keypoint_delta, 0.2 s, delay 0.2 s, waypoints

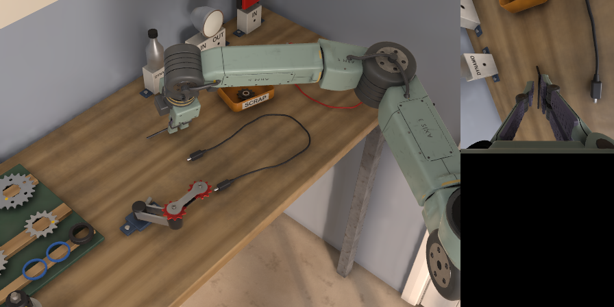R -117 902 954, -14 90 41, 43 43 -80, 12. Camera 940, 0 72 69, 100 0 0

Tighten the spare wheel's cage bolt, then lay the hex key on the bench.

R500500499497498504501502497
